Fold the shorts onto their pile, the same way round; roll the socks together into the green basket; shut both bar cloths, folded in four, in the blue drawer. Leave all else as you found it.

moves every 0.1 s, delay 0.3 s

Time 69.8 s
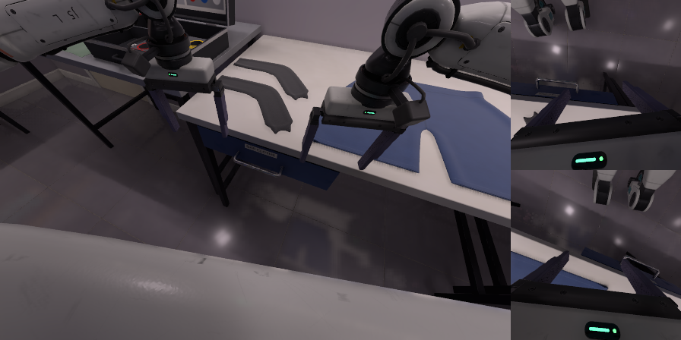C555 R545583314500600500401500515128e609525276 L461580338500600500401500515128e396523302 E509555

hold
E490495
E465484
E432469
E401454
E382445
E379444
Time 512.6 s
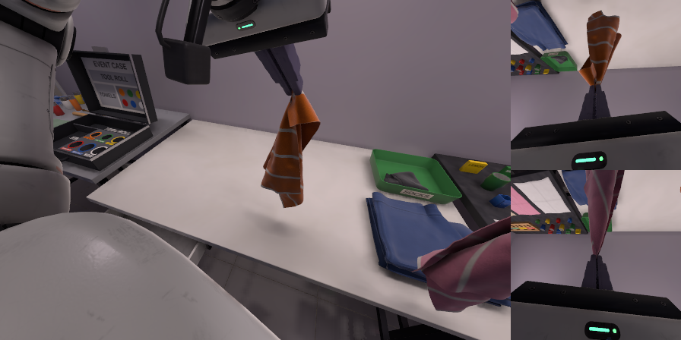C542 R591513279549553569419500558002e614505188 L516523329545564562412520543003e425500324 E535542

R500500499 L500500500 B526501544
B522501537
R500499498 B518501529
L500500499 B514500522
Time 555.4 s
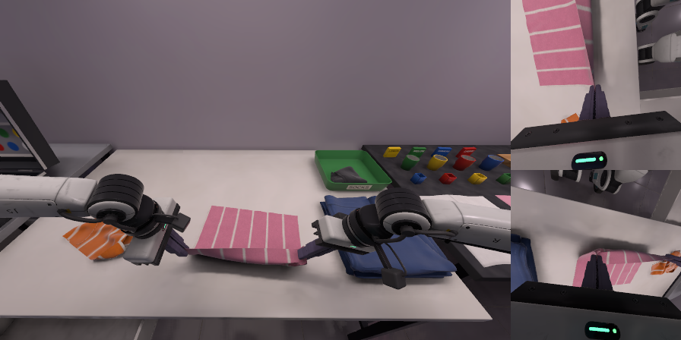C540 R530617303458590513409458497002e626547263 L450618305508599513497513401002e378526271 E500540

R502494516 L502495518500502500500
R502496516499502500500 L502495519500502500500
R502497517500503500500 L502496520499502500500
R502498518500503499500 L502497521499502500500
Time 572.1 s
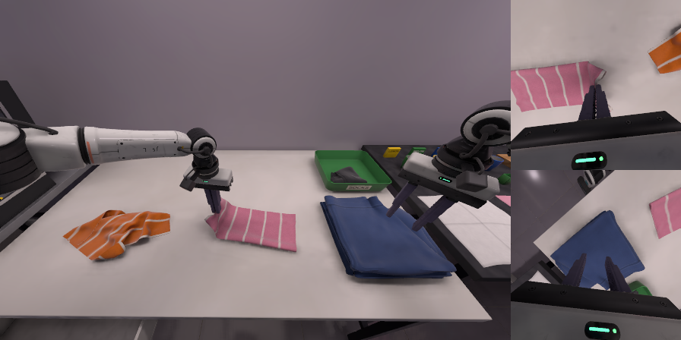C540 R594596315500600500429500571046e633535251 L466621341500600500401500514003e409532296 E500540

L520488497
L521489497
L522489497
L523490497
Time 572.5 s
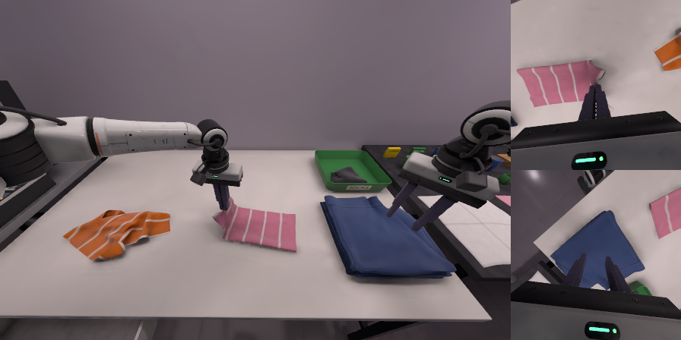C540 R594596315500600500429500571046e632535251 L474615340500600500401500514003e414530297 E500540

L523491497
L523494497
L523497496
L523501496e521498503
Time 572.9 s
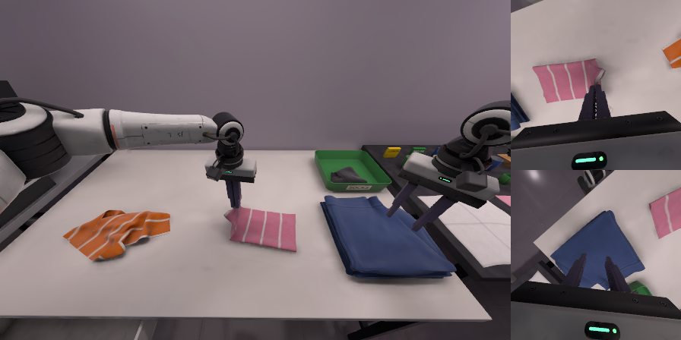C540 R594596315500600500429500571046e632535251 L484610338500600500401500514003e421528299 E500540

L523505497
L522508497
L521511497
L520512497
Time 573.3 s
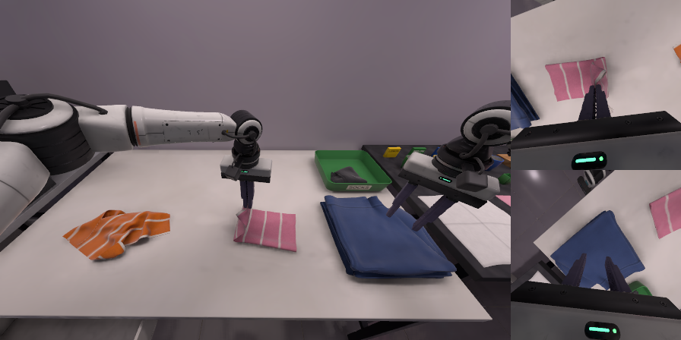C540 R594596315500600500429500571046e632535251 L495610337500600499401500514003e432527301 E500540

L520513497
L519513497
L518512498
L517512498
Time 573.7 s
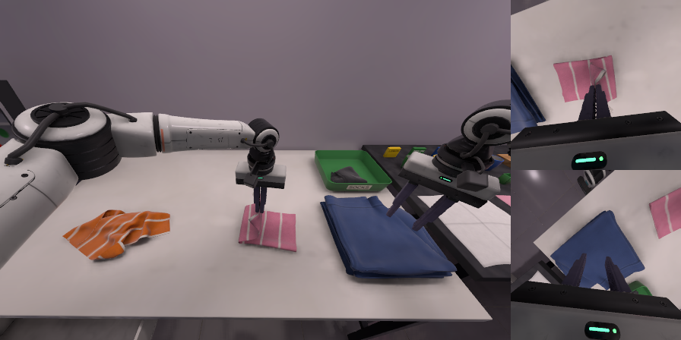C540 R594596315500600500429500571046e632535251 L505615335500600499401500514003e440531302 E500540

L516512497
L514512497
L513512497
L514512497
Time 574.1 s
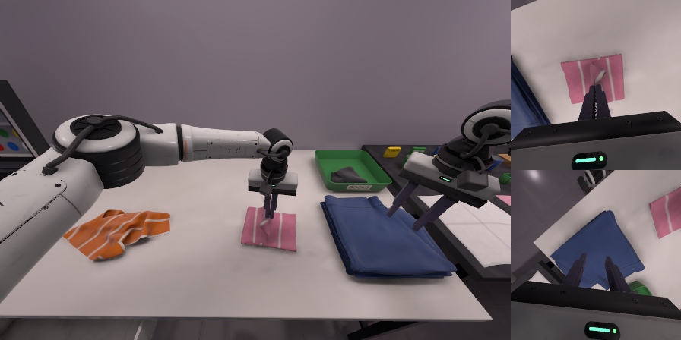C540 R594596315500600500429500571046e632535251 L512620334500600499401500514003e447534301 E500540

L513512498
L512512498
L512512497
L511513497
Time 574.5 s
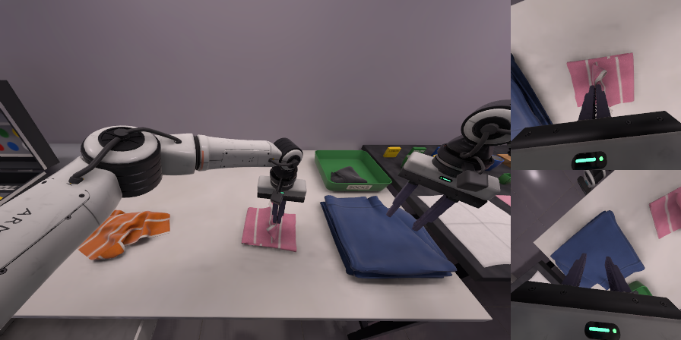C540 R594596315500600500429500571046e632535251 L518625333500600499401500514003e452537301 E500540

L510512498
L506507498
L502502499
hold
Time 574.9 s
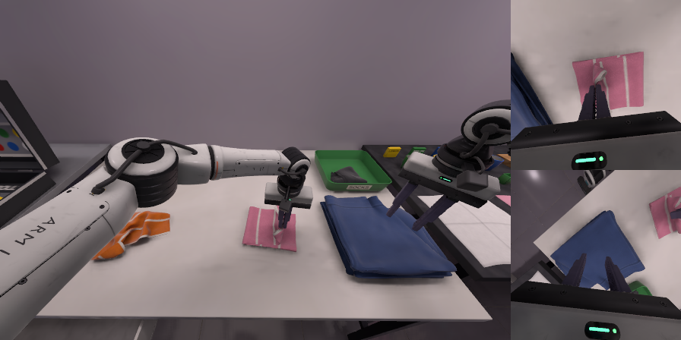C540 R594596315500600500429500571046e632535251 L522630332500600499401500514003e458541300 E500540

hold
hold
L501502500
L501504499
L501505498
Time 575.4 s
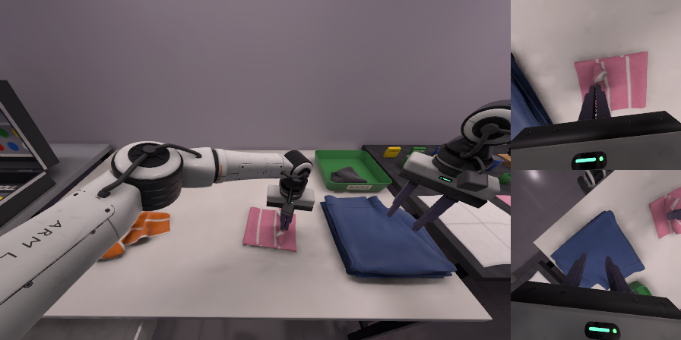C540 R594596315500600500429500571046e632535251 L524632332500600500401500514003e459543299 E500540

L502505498
L502505497501500501500
L501505498
hold
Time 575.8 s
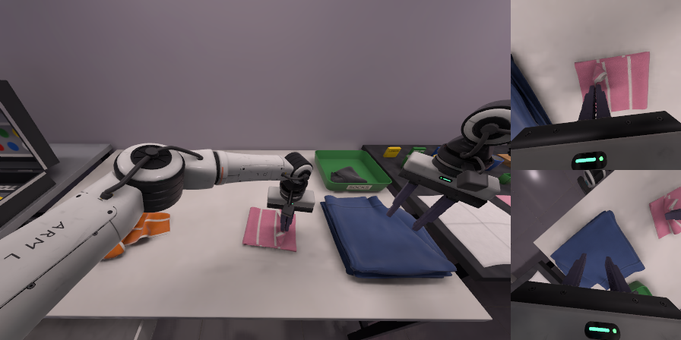C540 R594596315500600500429500571046e633535250 L524633331500600500401500514004e460544299 E500540

hold
hold
hold
hold
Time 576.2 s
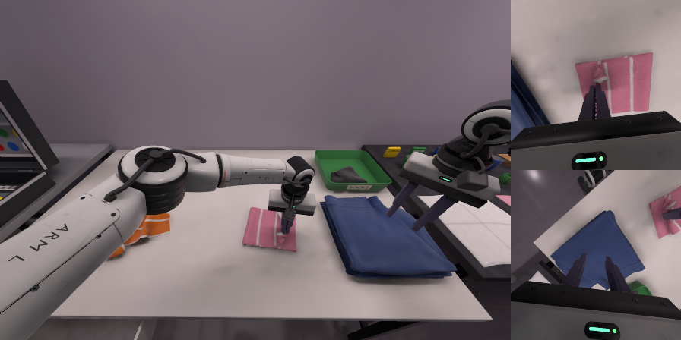C540 R594596315500600500429500571046e632535250 L524635331499600501401499514004e461544299 E500540

L500500500e498505500
Le497512500
Le495516499
L500500500500500500540e497516499
L502500499500500500540e499514498
L506500499500500500540e504507497
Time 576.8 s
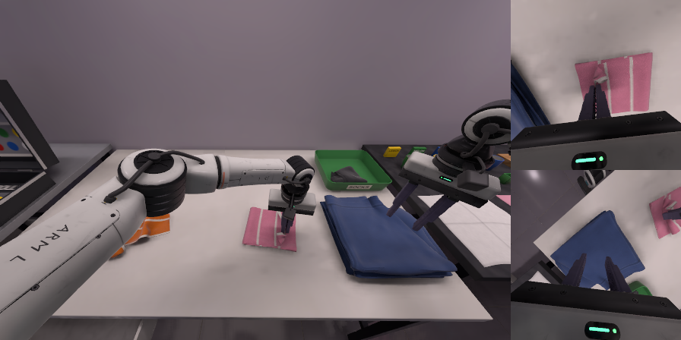C540 R594596315500600500429500571046e632535250 L525634331500600500401499514004e460547299 E500540

L509500499500500500540e510501497
L511500498500500500540
L511500498500500500523
L510500498
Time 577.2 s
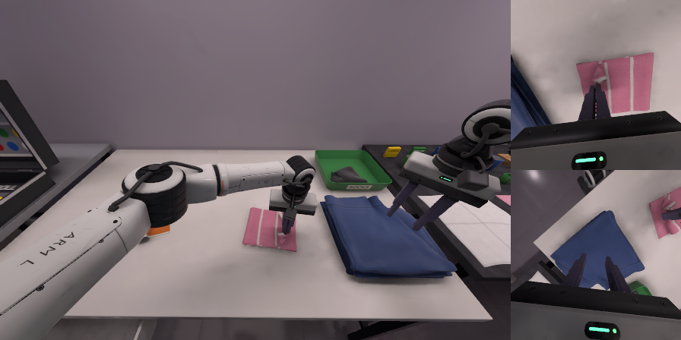C540 R594596315500600500429500571046e633535250 L526634330500600500401500514010e460552298 E500540

L507499499
hold
L500500500
hold
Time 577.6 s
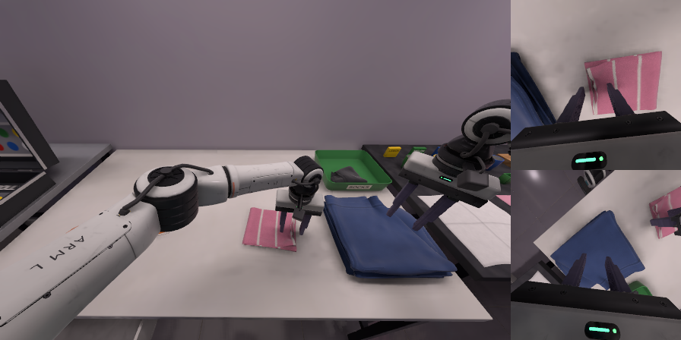C540 R594596315500600500429500571046e632535251 L530634330500600500401500514055e465552296 E500540

L500500500500500500490
L500494500
L500485500
L499482500500501500500
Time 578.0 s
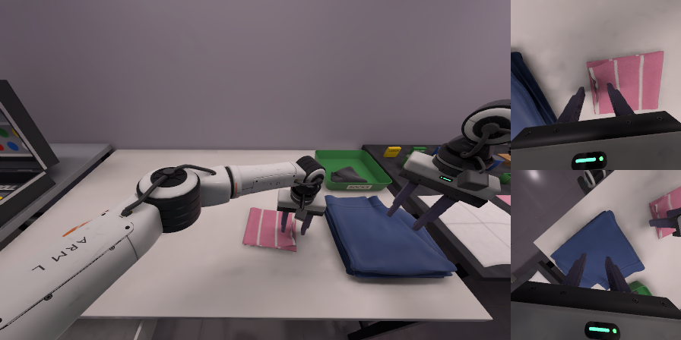C540 R594596315500600500429500571046e632535251 L531634329500600500401500514055e466552296 E500540

L498484500
L495487501
L490490502
L484492503
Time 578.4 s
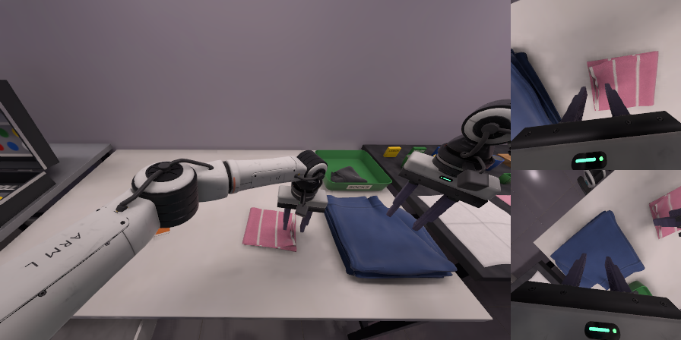C540 R594596315500600500429500571046e632535251 L531628329500600500401500515045e464548297 E500540

L478493504
L473494505
L470495505
L470497505500500500500
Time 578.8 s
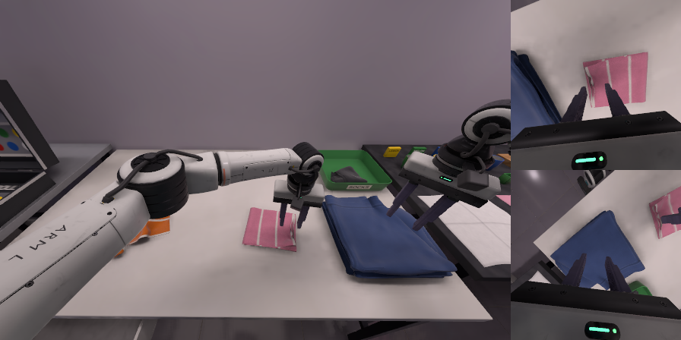C540 R594596315500600500429500571046e632535251 L526624330500600500401500515045e459546299 E500540

L471499505
L470502505
L469504505
L470505505
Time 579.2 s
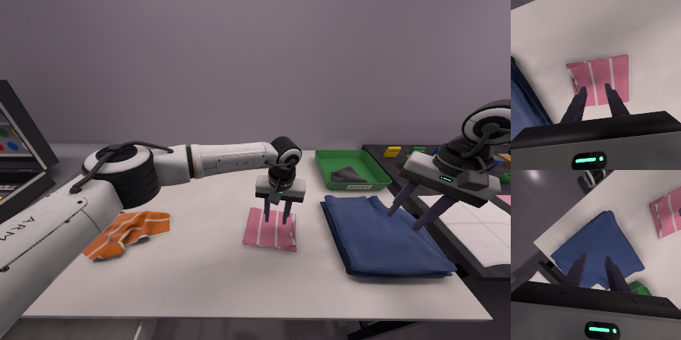C540 R594596315500600500429500571046e633535250 L514622332500600501401500515045e446545301 E500540

L473507504
L479508503
L486509502
L493511501
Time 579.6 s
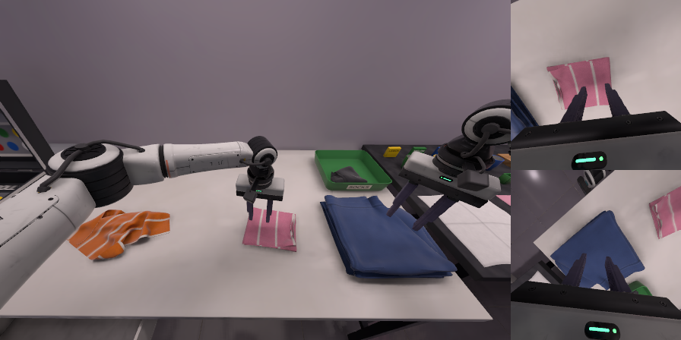C540 R594596315500600500429500571046e633535250 L501623335500600501401500515045e434545302 E500540

L498515500
L500518500
L501520500
L500515500
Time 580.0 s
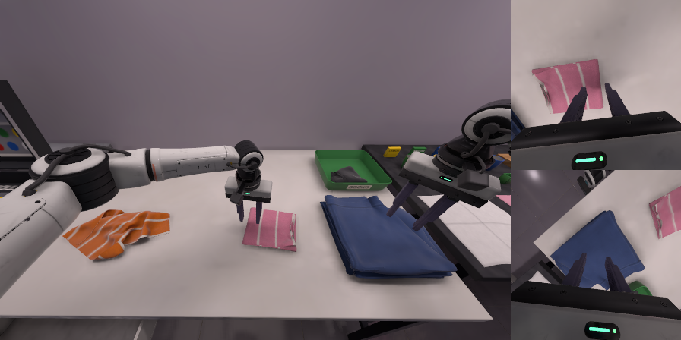C540 R594596315500600500429500571046e633535251 L494628336500600500401500516045e429547301 E500540

L500507500
hold
hold
hold
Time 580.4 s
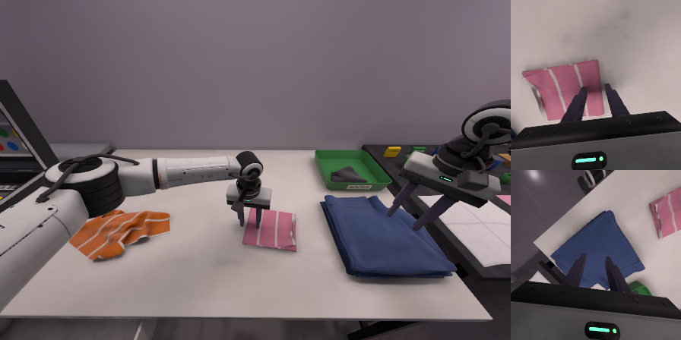C540 R594596315500600500429500571046e632535250 L494635336500600500401500515045e430550300 E500540

L500500500
L500501500
L500502500
L500502500
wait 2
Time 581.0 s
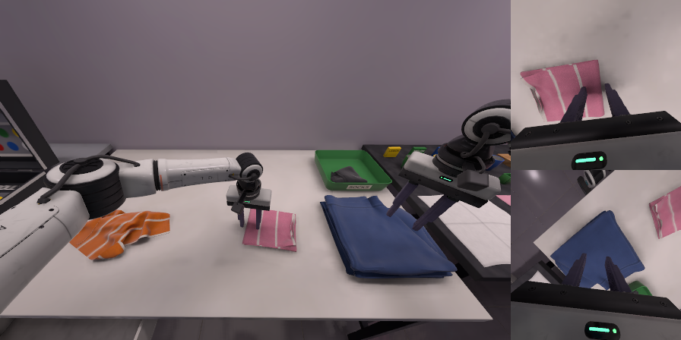C540 R594596315500600500429500571046e632535251 L494636336500600500401500515045e430551300 E500540

L500500500500500500487
L501500500
L503500500
L504500499
L504500499
hold
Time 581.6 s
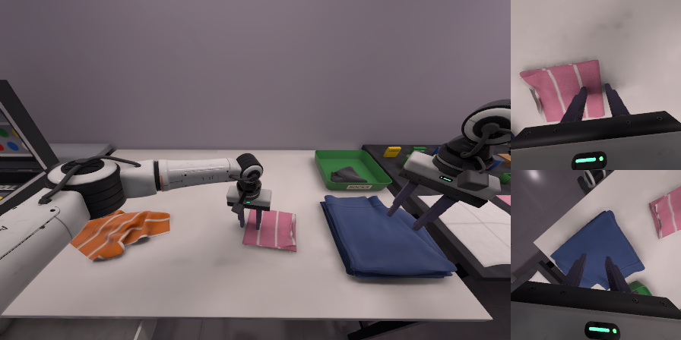C540 R594596315500600500429500571046e632535251 L495636336500600500401500515032e431551300 E500540

hold
L500500500500500500487
L501500500
L503501500
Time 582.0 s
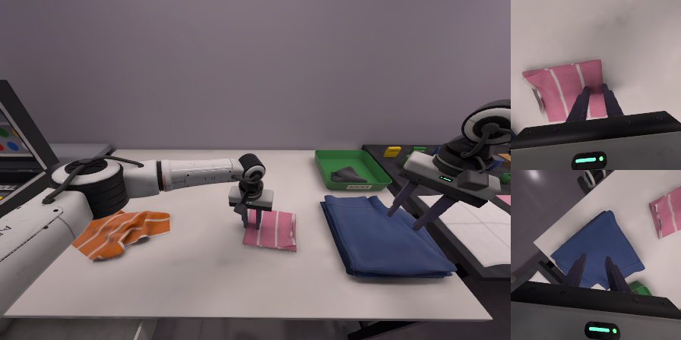C540 R594596315500600500429500571046e632535251 L496636335500600500401500515032e431551301 E500540

L504502500
L504502500
hold
hold
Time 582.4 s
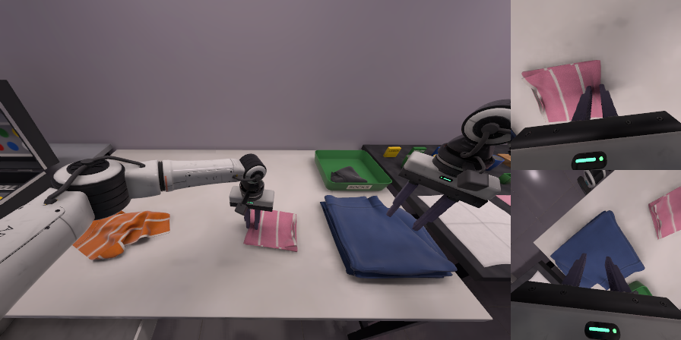C540 R594596315500600500429500571046e632535251 L496637335500600500401500515019e432551301 E500540

hold
L501501499500500500491
L503502499500500500491
L505502499500500500491
L504502499
L503502500500500500495
